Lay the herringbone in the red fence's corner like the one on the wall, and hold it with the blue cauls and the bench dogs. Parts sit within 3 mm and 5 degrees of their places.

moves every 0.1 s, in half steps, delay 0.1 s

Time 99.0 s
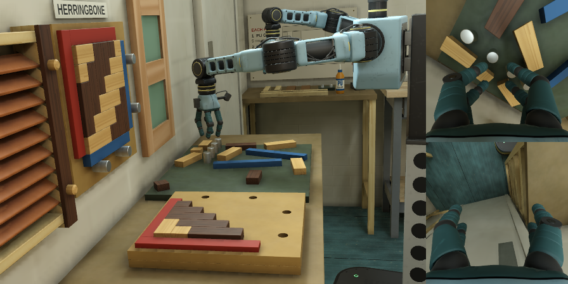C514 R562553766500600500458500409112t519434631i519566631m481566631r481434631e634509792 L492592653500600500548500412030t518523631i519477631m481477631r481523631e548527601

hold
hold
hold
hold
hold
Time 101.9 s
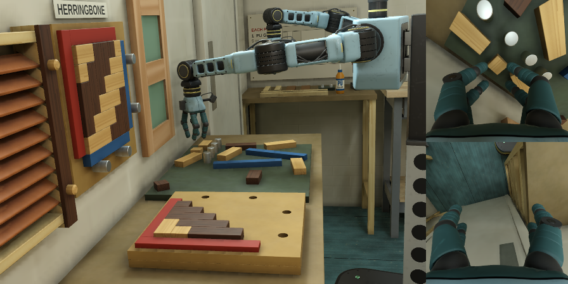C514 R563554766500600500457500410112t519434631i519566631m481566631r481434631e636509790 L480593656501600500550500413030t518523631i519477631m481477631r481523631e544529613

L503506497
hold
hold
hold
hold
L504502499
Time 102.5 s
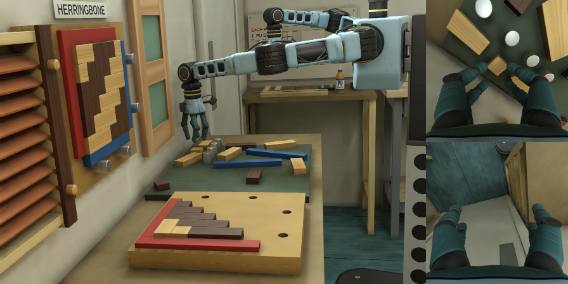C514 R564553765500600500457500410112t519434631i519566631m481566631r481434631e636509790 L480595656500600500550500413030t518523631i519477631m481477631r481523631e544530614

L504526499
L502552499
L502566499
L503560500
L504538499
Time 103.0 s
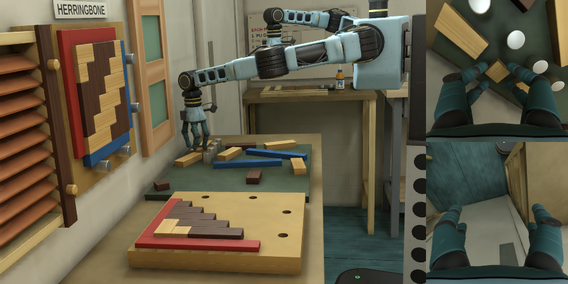C514 R564553765500600500457500410112t519434631i519566631m481566631r481434631e636509790 L480603656500600500550500413030t518523631i519477631m481477631r481523631e544533616

L504518499
hold
hold
hold
Lt500494500i500505500m500505500r500495500
L503498500500502500500
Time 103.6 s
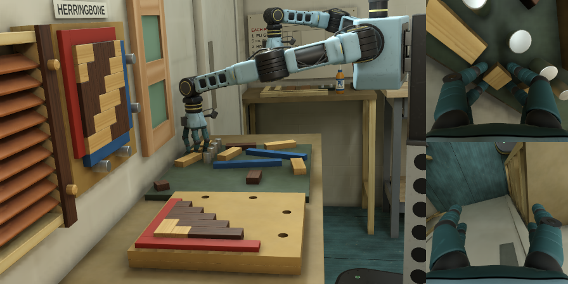C514 R564553765500600500457500410112t519434631i519566631m481566631r481434631e636509790 L480607656500600500550500413030t518523631i519477631m481477631r481523631e545535617

Lt500494500i500505500m500505500r500495500
Lt500495500i500505500m500505500r500495500
Lt500498500i500502500m500502500r500499500
L503492497t500495498i500506498m500507498r500494498
L503460497500502500500t500493497i500510496m500511496r500489496
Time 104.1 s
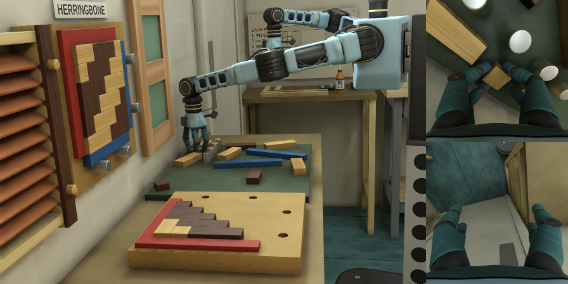C514 R564553765500600500457500410112t519434631i519566631m481566631r481434631e636509790 L480607656500600500549500413017t518516632i519483631m481483631r481517631e545535617

L505426491500506500500t500492496i500512495m500513494r500487495
L512400467500516500500t500493497m500512495r500489496
L523398436500526500500
L533412404500534500500
L540430383500536500500
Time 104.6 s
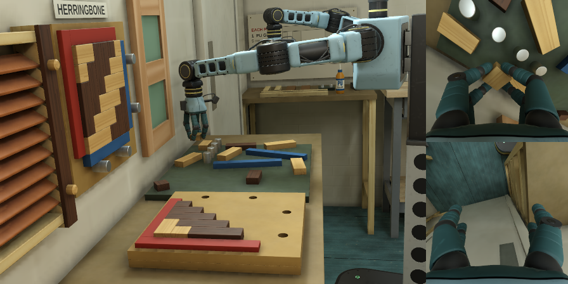C514 R564553766500600500457500410112t519434631i519566631m481566631r481434631e636509790 L482591649499600500540500408012t519513630i519485630m481485630r481515630e545529608

L541444372499536498500
L541450369499536498500
L543452368499536498500
L543456368499536498500
L544464367500536497500
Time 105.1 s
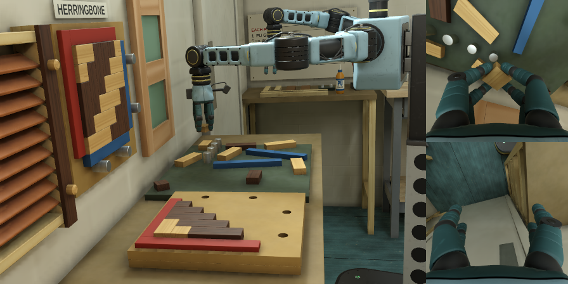C514 R564553765500600500457500410112t519434631i519566631m481566631r481434631e636509790 L490579623499600500515500401012t519513630i519485630m481485630r481515630e555524584

L545474364500536497500
L543484362499536498500
L545494361499536498500
L543502362499536498500
L543508362499534498500
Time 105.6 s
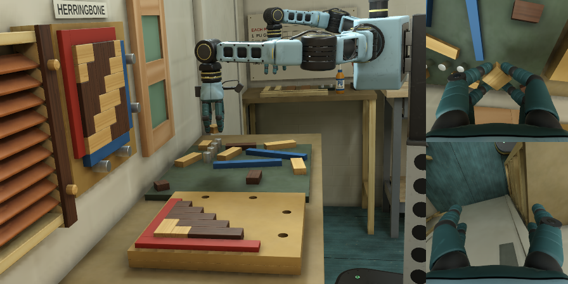C514 R564553765500600500457500410112t519434631i519566631m481566631r481434631e636509790 L499575594500600501488501401012t519513630i519485630m481485630r481515630e570524568

L545514364497534500500
L545520364497534500500
L544526367498536501500
L544530367500536500500e544506478
Re497504500 L543532368500536500500e536510484
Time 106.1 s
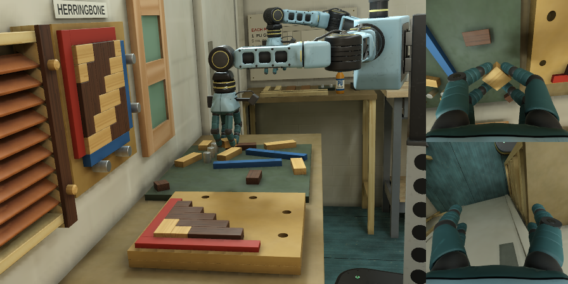C514 R564553765500600500457500410112t519434631i519566631m481566631r481434631e636509790 L507579564500600501463500407012t519513630i519485630m481485630r481515630e583524560

L543536368497536500500
L543538371497536500500
L542542374497534500500
L537538386498532501500
L530532404498526501500
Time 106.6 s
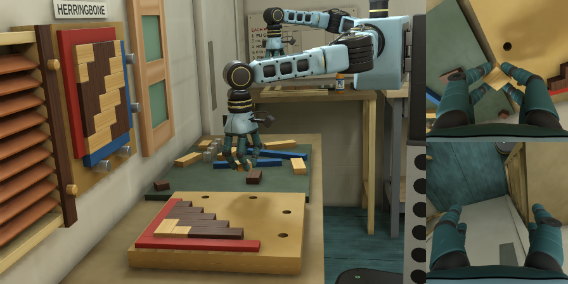C514 R564553765500600500457500410112t519434631i519566631m481566631r481434631e635510790 L516588536501600501440501420012t519513630i519485630m481485630r481515630e589525557

L521520437498518501500
hold
Li501510497m501511496r501489496
hold
hold
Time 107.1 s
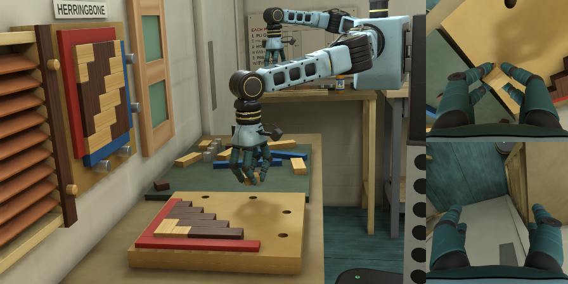C514 R564553765500600500457500410112t519434631i519566631m481566631r481434631e635510790 L519592526500600501432501426012t519513630i519486630m481485630r481515630e588526558

L501498502498500501500
hold
hold
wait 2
Lt499495499i501510496m501511496r501489496
L504496505
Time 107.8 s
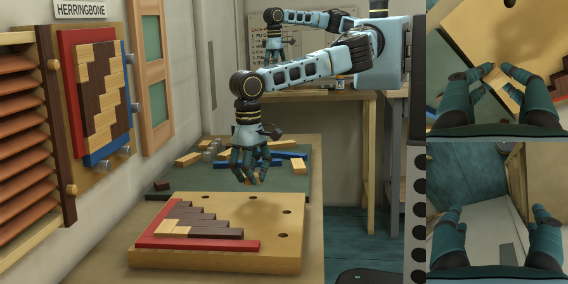C514 R564553765500600500457500410112t519434631i519566631m481566631r481434631e635510790 L519592526500600500432500426012t519513630i519486630m481485630r481515630e588526558

hold
hold
L501498502
hold
hold
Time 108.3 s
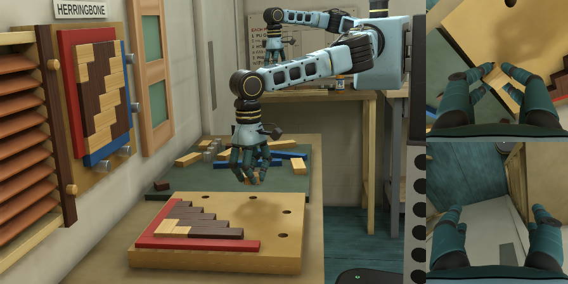C514 R564553765500600500457500410112t519434631i519566631m481566631r481434631e635510790 L519591526500600500432500426012t519514631i519486630m481485630r481515630e589526558

hold
B498503496
B493513486
B486527471
B480540458
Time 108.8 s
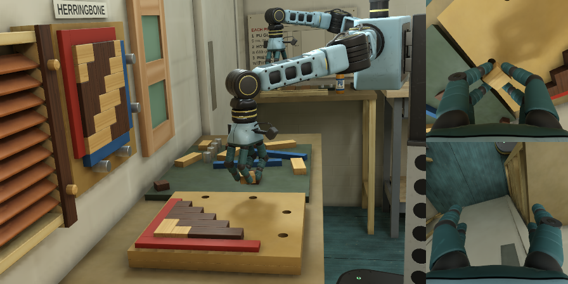C514 R566554765500600500454500411112t519434631i519566631m481566631r481434631e637510788 L515591527500600499430499428012t519514631i519486630m481485630r481515630e587526557

B476548450
B475551448
B477548450
B480540458
Li501510496m501511496r501489495 B486528470
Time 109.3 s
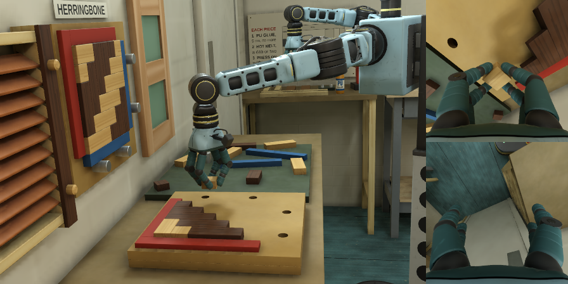C514 R584553749500600501440501420112t519434631i519566631m481566631r481434631e657510763 L492592525500600500419500441012t519514631i519486630m481485630r481515630e568526543

B493514485
hold
hold
hold
hold
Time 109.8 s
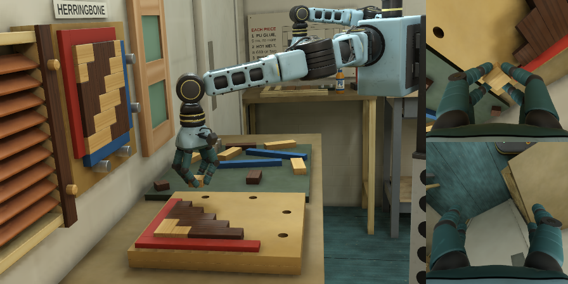C514 R587554748500600500436500423112t519434631i519566631m481566631r481434631e663510754 L486591527500600500417500445012t519514631i519486630m481485630r481515630e562526540

L502502493
Li501510496m501511496r501489496
Lt500494498i501510496m501511496r501489496
Li501510496m501511496r501489496
Li501510496m501511496r501489496
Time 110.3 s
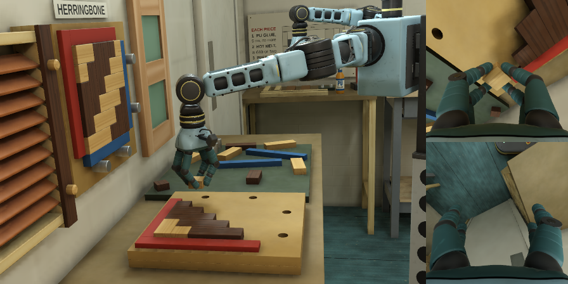C514 R587553747500600500436500423112t519434631i519566631m481566631r481434631e663510754 L486592526500600500417500445012t519514631i519486630m481485630r481515630e562526540

Li501510496m501511496r501489496
Li501510496m501511496r501489496
Li501510496m501511496r501489496
L503506500i501510496m501511496r501489496
L503528500i501510496m501511496r501489496
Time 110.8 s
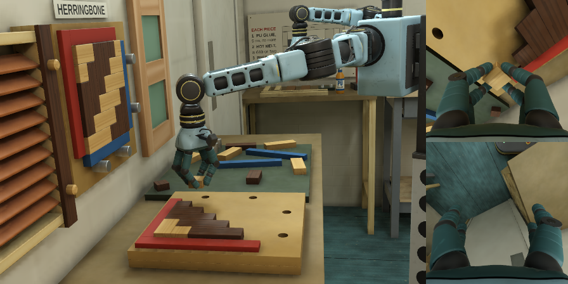C514 R587553747500600500436500423112t519434631i519566631m481566631r481434631e663510754 L486592526500600500417500445012t519514631i519486630m481485630r481515630e562526540

L502548499i501510496m501511496r501489496
L502556499t499494498i501510496m501511496r501489496
L503548497i501510496m501511496r501489496
Li501510496m501511496r501489496
L504510499i502510496m502511496r502489496
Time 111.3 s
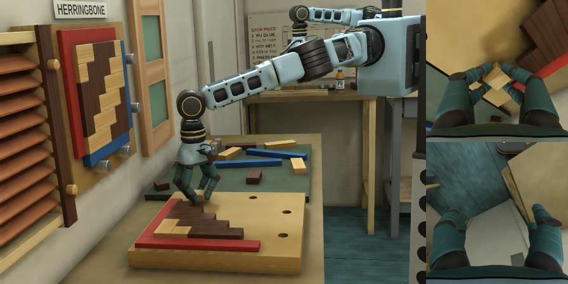C514 R587553747500600500436500423112t519434631i519566631m481566631r481434631e663510754 L486601526500600500417500445012t519514631i519486630m481485630r481515630e559526542

Li502510496m502511496r502489496
Li502510496m502511496r502489496
Li502510496m502511496r502489496
Lt499495498i501508497m501509497r501490497
Lt500498499i501503499m501504499r501496499
Lt500501500i500499500m500499500r500501500
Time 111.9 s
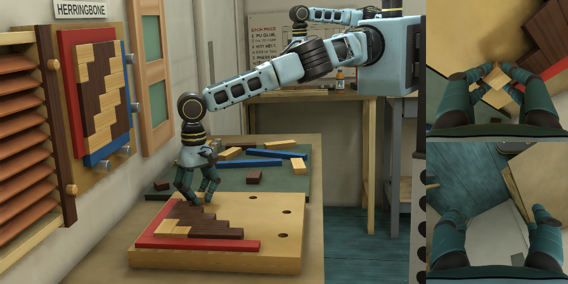C514 R587553747500600500436500423112t519434631i519566631m481566631r481434631e663510754 L486602526500600500417500445012t518514631i519486630m481485630r481515630e559526542

Lt500503500i500497500m500497500r500503500
Lt500504500i500496500m500496500r500504500
L503496500493500511500
L504492502485500523500
L507488502478502533500t500502500
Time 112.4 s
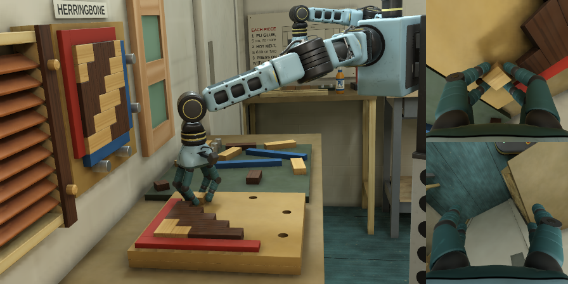C514 R587553747500600500436500423112t519434631i519566631m481566631r481434631e663510754 L486602526499600499417498445020t519518631i519482630m481481631r481519631e560526541

L508486504474502538500t500502500i500499500
L508486504476500540500i500498500m500499500e568492463
L505488503476500540500t500501500r500501500
L492490496483500529500
L473494486
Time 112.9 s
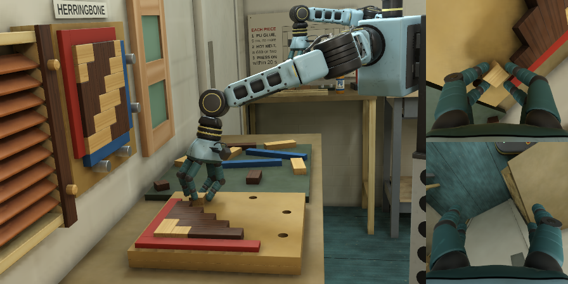C514 R587553747500600500436500423112t519434631i519566631m481566631r481434631e663510754 L487600526473594481421467448025t519520631i519480631m481480631r481520631e574524533

L464496478
L463498476
L476498483
hold
hold
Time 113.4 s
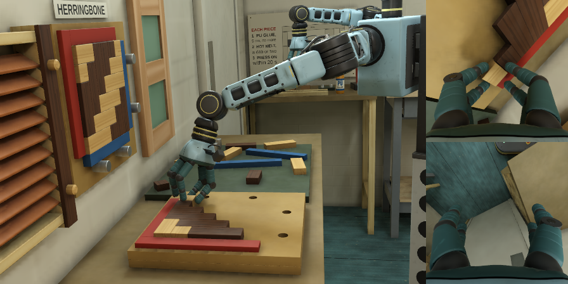C514 R587553747500600500436500423112t519434631i519566631m481566631r481434631e663510754 L480599522467592478423460450026t519521631i519479631m481479631r481521631e571524534

Li500501500
hold
Li500501500
Li500502500
Lt500505501i500498501m500496501r500505501
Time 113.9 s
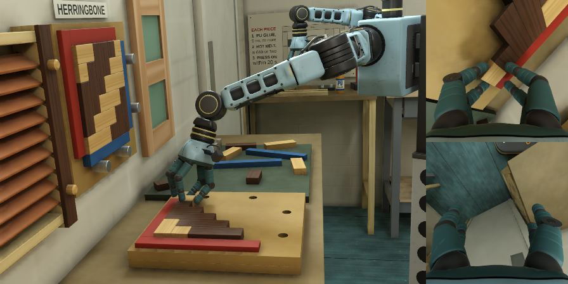C514 R587553747500600500436500423112t519434631i519566631m481566631r481434631e663510754 L479599522466592478424460450027t519521631i519478631m481478631r481521631e571524535

L507498502t500510500i500491500m500490500r500510500
L511496507i500490500m500489500r500509500
L512476521500502500500i500493500m500494500
L511452540500504500500i500498500
L509448572499508496500
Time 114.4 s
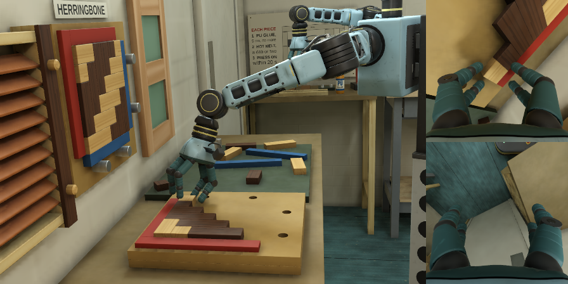C514 R587553747500600500436500423112t519434631i519566631m481566631r481434631e663510754 L480597524466591478423460450045t519530631i519469631m481469631r481530631e572524534

L507466602500514490500m500501500e488500504
L508486625500518487500e472504513
L505498634500520487500e464506516
L508502637500520487500e458506521
L508500637500520487500
